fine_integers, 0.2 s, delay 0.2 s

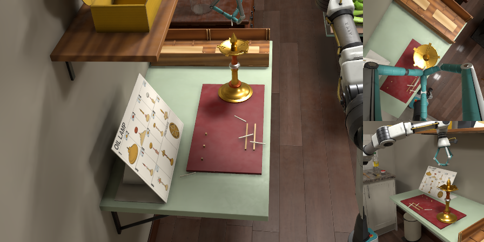R 406 -762 1195, 3 -17 -99, -100 -2 -3, 1, tips 0 -8 166, 6 3 167, -5 3 167. Base. Camera 384 891 2134, 12 -75 -65, -99 -8 -10
40622,-76176,119466,21633,-21326,2192,58,0,-790,16567,569,257,16735,-506,310,16728,0,0,0

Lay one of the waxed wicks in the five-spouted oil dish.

41759,-86166,114123,22735,-19383,2784,0,0,-553,16479,211,91,16536,-107,31,16472,0,13,-1
